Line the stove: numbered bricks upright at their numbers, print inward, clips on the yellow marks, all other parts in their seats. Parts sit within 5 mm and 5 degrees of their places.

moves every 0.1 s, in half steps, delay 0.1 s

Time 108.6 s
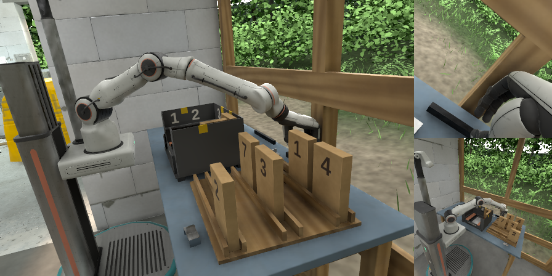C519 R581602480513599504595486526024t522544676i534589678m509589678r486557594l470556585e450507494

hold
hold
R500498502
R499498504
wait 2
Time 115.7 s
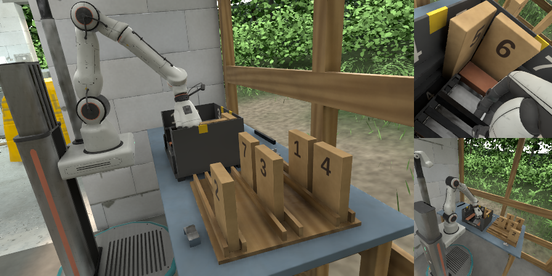C519 R476597524495596529530529409008t522552676i533582678m507580677r486561580l469560572e388456521

R501500492498500498500
R500498498494500497500
R497500504488500498500
R497502506486500498500
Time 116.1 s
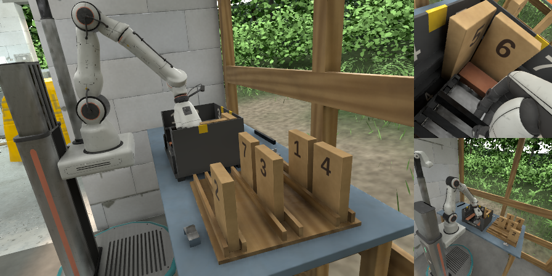C519 R476597524496597525531525408008t521552676i533582678m508580677r486561580l469560572e389457522

R497502506488500496500
R498500502492500497500
R498498500
hold
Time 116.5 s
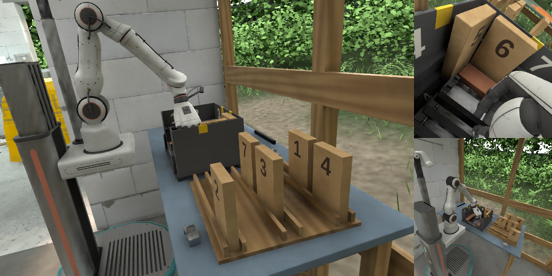C519 R476598524498598519531518407007t521552676i533582678m508580677r486561580l469560572e390457523

hold
hold
R500500500t500517494i499493497m500492496
R500498500t500499500i500499500m500499500
Ri500501500m500501500
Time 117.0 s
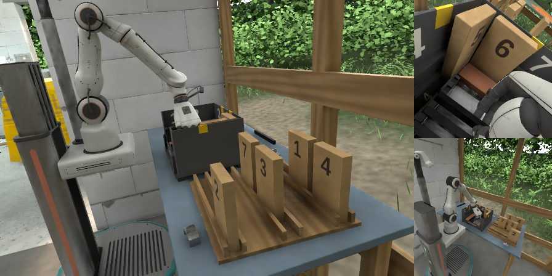C519 R476598524498598519531519407009t522552676i533583678m508581678r486561580l469560572e390457523

R498498500t500498500i500501500m500501500
R498492498t500498500i500502500m500502500
R501482496t500497500i500502500m500502500
R501468494t500497500i500502500
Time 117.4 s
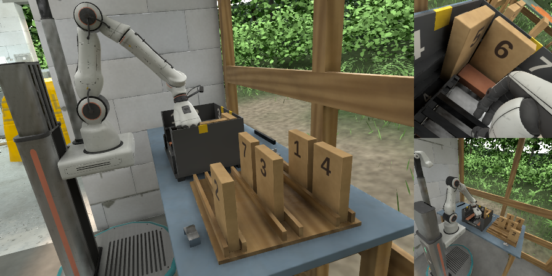C519 R476596524498598519531519407014t522548676i533585678m508584678r486561580l469560572e388457522

R501454492500496500500m500502500
R503424480496484499500t500493500i500507500m500508500r500497504l501498505
R505396466492470499500t500488500i500512500m500514500r500495506l500498504
R511386455490460496500t500489500i500511500r500498508l501497507
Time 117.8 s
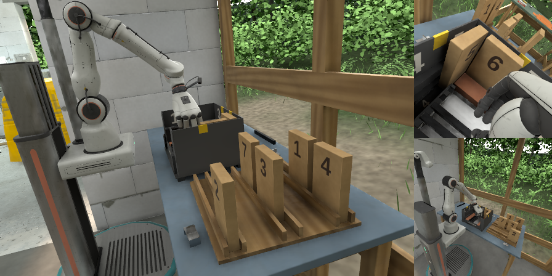C519 R477580519497599516542516411030t521541676i533592678m508592678r486558584l469558576e375455519

R519390446490456496500m501506500r500499505l500499503
R530402436491456494500m501502500r500499504l500500502
R542414428491454494500r500500503l500500502
R549434423491454493500r500500503
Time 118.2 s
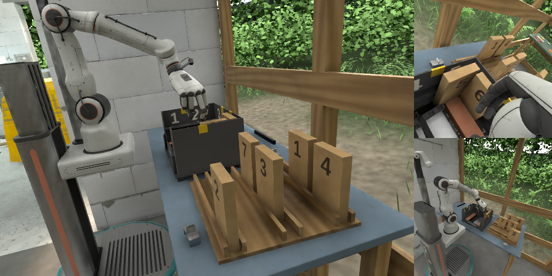C519 R483559506496600509570509429043t521534676i533598678m509599678r486556590l469557580e362456518

R553450419491456491500r500500503l501500502
R553472423491460491500r500500503l501500502
R554486430493464491500l501500502
R551498435495468491500l500500502
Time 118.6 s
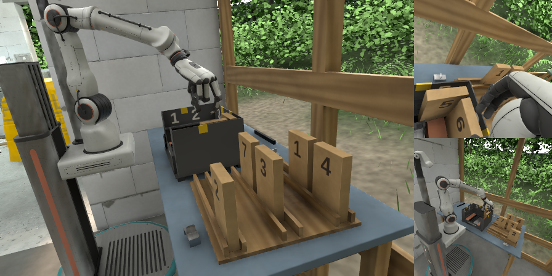C519 R495551489499600503589502455043t521534676i533598678m509599678r486557593l470557582e367455519

R548504439495470491500l500499502
R544508442495472491500
R541510446497474491500
R541510448497474491500
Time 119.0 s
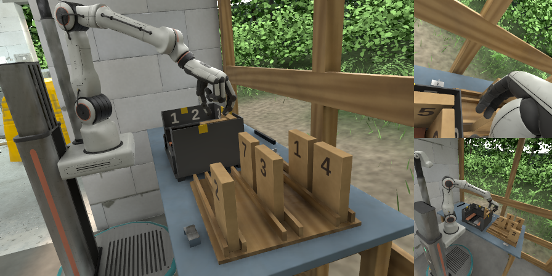C519 R505552476504600501597497476043t521534676i533598678m509599678r486557594l469556584e379455516

R543510446498474489500
R544512442500474490500
R544514436499472492500
R549516421499466492500
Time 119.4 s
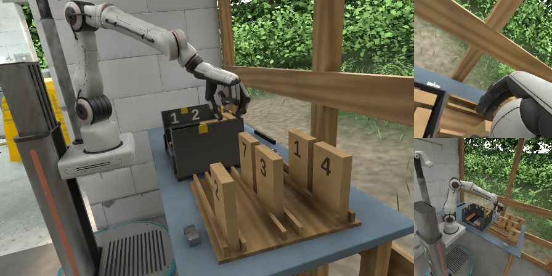C519 R515554463509600501600491497043t521534676i533598678m509599678r486557594l469556584e392458507

R551518407502464490500
R539516409502468490500
R520514426501476492500
R505508458501488494500
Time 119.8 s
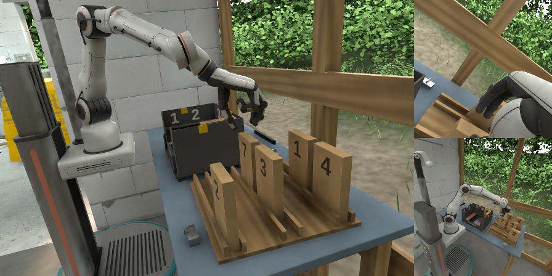C519 R524557444514599504597486521043t521534676i533598678m509599678r486557594l469556584e407466491

R500504486501496496500
hold
hold
hold
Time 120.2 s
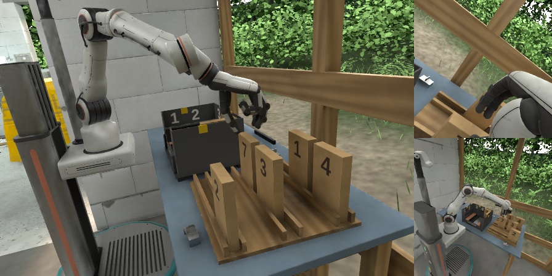C519 R524558442516599504596484522043t521534676i533598678m509599678r486557594l469556584e408467489

R498498502
hold
R497498504
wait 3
R500512502
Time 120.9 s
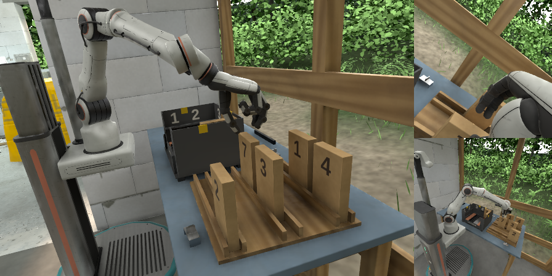C519 R524558442516599504596484522043t521534676i533598678m509599678r486557594l469556584e407467490

R500526502
R500536502
R500536502t500501501i500497500m500497500
R499528504t500504501i500495500m500495500
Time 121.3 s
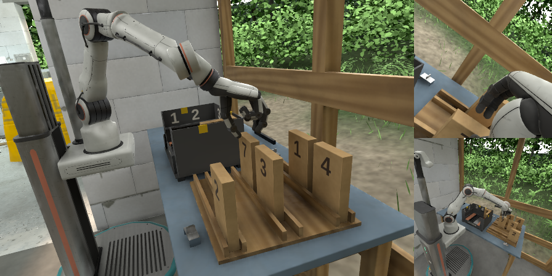C519 R524564442515599504596484522043t521534676i533598678m509599678r486557594l469556584e409469488

R500518502t500504500i500495500m500495500
R500508502t500506500i500495500m500495500
Rt500505500i500495500m500495500
Rt500505500i500495500m500495500
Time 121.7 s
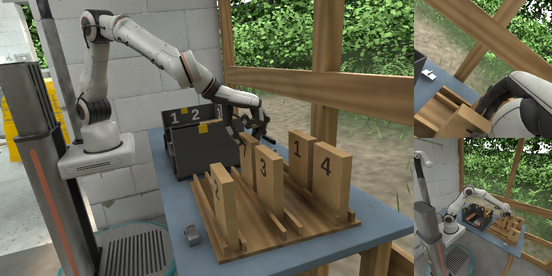C519 R524568442515599504596484522031t522540677i533592678m509592678r486557594l469556584e410469488

Rt500505500i501500500m500499500
R496498501500500502500t500507498i500497499m500497499
Rt502520494i499490497m499491496r500501497l501500497
Rt503530489i497483495m499484493r500500496l501501496
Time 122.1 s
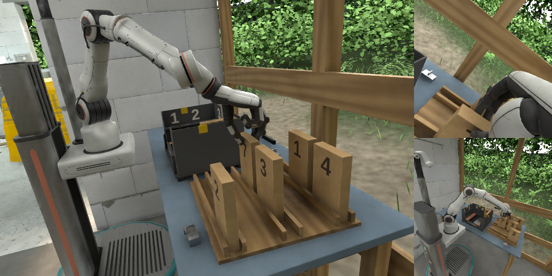C519 R524568442515599504596485522026t521543677i534591678m509591678r486557594l469556584e410469488

R498496502t504533488i497482494m499483493r500500496
R498484502t504533488i497482494m499482493r500500496l501501496
R497470504r500500496
R500450502m499483493r500501496l501501497
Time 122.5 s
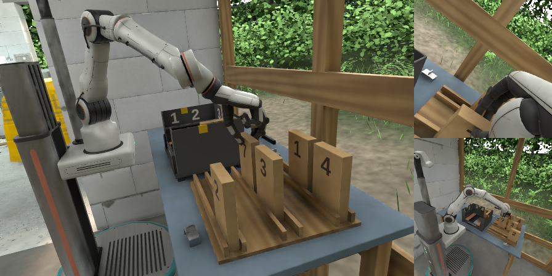C519 R524568442514599504596485522024t521544677i533589678m509589678r486557588l470557579e410469488

R499428504500504498500r500501496l500501497
R492394513500514498500
R485370528500524498500t504534487r499501496l500501497
R477364543498530498500
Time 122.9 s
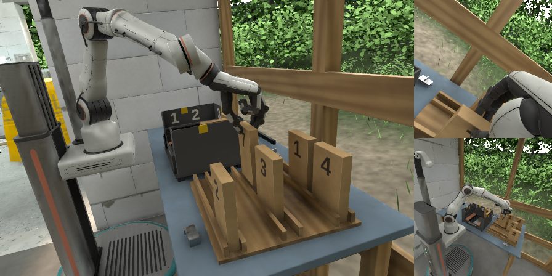C519 R524552444515599504598484515024t521543677i533589678m509588678r486558584l470558575e402463495

R472372552498532498500r499501497l500501497
R462382563498534498500
R452394571498536498500r500502498
R448410575498534498500
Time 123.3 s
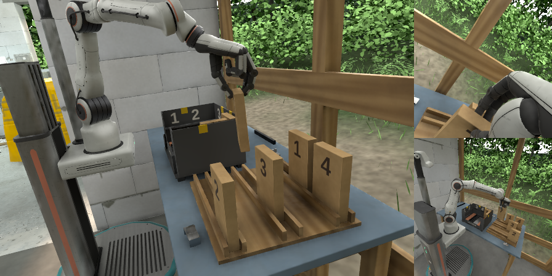C519 R517527456517598499598483490024t521543677i533589678m509588678r486559580l469559572e383456512

R446424574498532498500
R446438574498530500500
R446446574498530500500
R443454576500530500500
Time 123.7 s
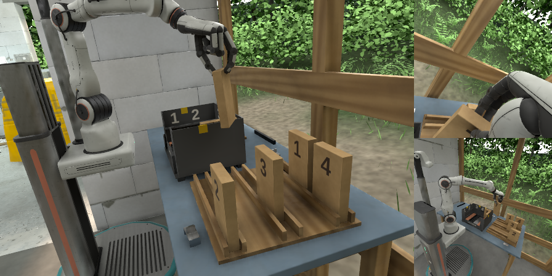C519 R506513472518598493592480466024t522543677i533589678m509588678r486560579l469559572e363456522

R441462578500530502500
R433478580498532502500
R424492585498534502500
R421520579498536502500
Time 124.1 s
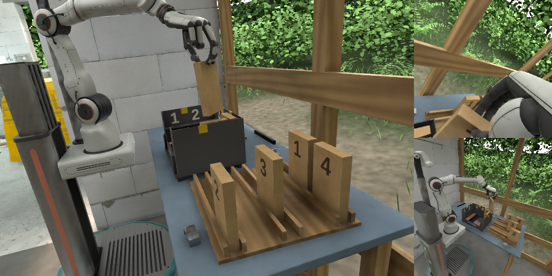C519 R492508489518598488581479445024t522543677i533589678m509588678r486560579l469559572e346459519

R423552567498536502500
R429584550498536502500
R439602529497536504500
R451614513499534504500
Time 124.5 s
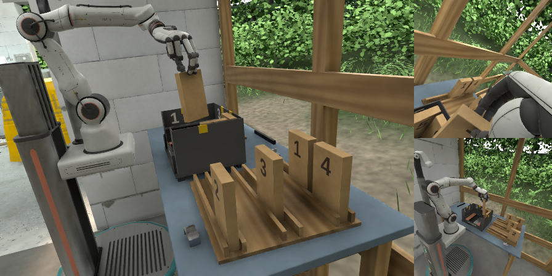C519 R476521502516597482562476425024t522543676i533589678m509588678r486560579l469559572e342461510

R459622502499532504500
R470602495497526504500
R479574495497520504500
R488536496
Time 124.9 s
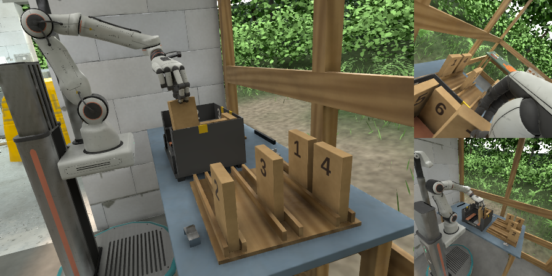C519 R468546502511597478544475414024t522543676i533589678m509588678r486560579l469559572e350458510

hold
R498492500500500502500
hold
hold
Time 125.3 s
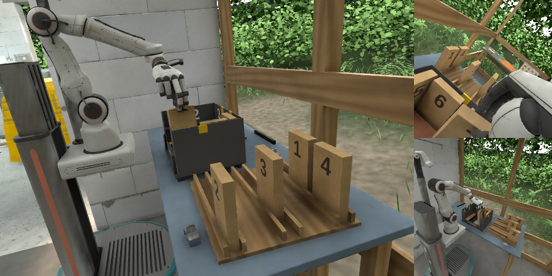C519 R467550502509597478542476412024t522543676i533589678m509588678r486560579l469559572e351458511

R503492496500500502500
R506490491502498502500
R508492477502498502500
R510494461
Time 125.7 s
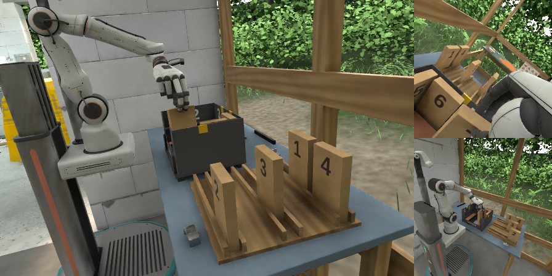C519 R468549501508597479543478412024t522543676i533589678m509588678r486560579l469559572e351458512

R505496466498506500500
R499494480498514498500
R500494486498518498500
R505496479498522498500
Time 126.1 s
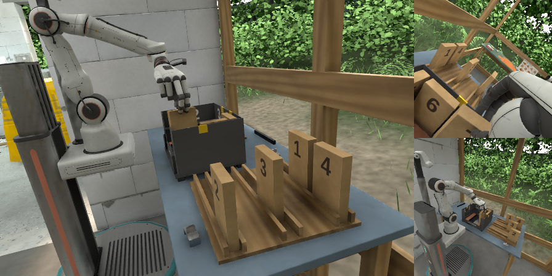C519 R468550494506598479537478410024t522543676i533589678m509588678r486560579l469559572e354457514

R510500475498518498500
R510506477498510498500
R506516485
R503530492
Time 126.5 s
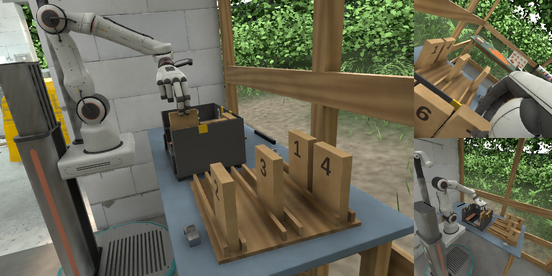C519 R471552489505597478527478406024t522543676i533589678m509588678r486560579l469559572e361456516

R502532498
R502528500
R500518498500500500500
R499512496
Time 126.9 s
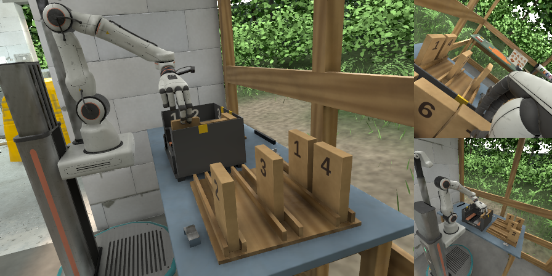C519 R471561489505597478527477406024t522543676i533589678m509588678r486560579l469559572e365455517

R499508496
R500508500
R498506502
hold
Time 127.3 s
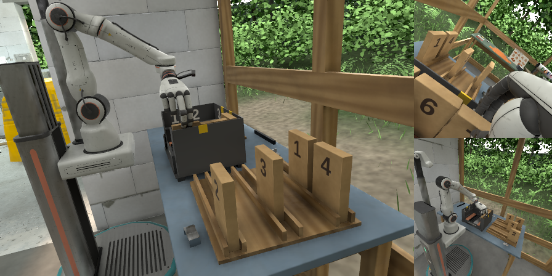C519 R471564488505597478527478406024t522543676i533589678m509588678r486560579l469559572e367455517

hold
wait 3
R500494500
R500494498
hold
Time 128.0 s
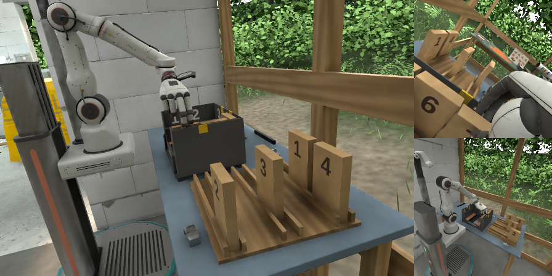C519 R471565488505597478527478406024t522543676i533589678m509589678r486560579l469559572e367455517

hold
R498492502t503531489i498484495m500485493r500501500
R498498502t501514496i499493498m500493497
Rt500499500i500501500m499500500r500499500
R500496502m499501500r500499500
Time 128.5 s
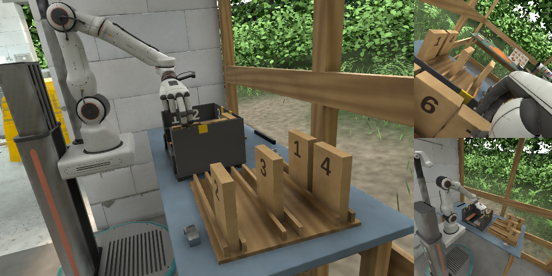C519 R471565488505597478527478406025t522543677i533589678m509589678r486560580l469559572e367455517

R500492500t500499500i500502500m500502500
R501488496t500499500i500502500m500502500
R499482492t500497500i500504500m500504500
R500478490t500496500i500504500m500504500r500500505l500498505
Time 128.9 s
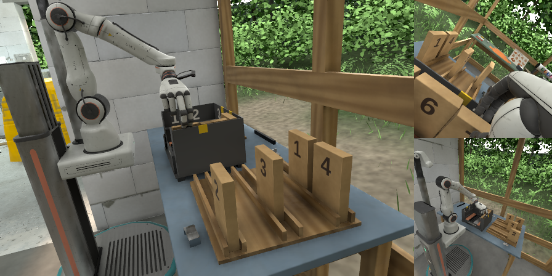C519 R472563488505597478527477406030t521540677i533592678m508592678r486559580l469559572e366455517

R501468492t500498500i500502500r500499505
R505460495500496500500t500499500i500501500r500498510l501497508
R521452481500476500500t500497500i500503500m501504500l501499505
R542446464502454500500r500499506l500500504
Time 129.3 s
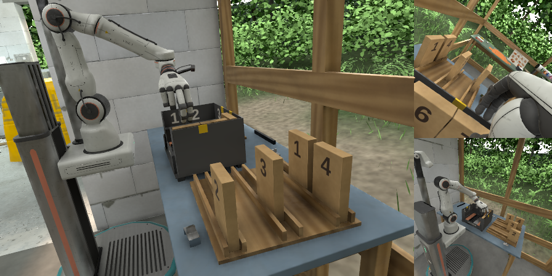C519 R473555486506597478530478407037t521537677i533595678m508595678r486557588l469556579e360456517

R551444459504444501500l500500502
R552452464502444500500r499500503l500500502
R554470468500448498500l501500502
R555486470501452496500l501500502
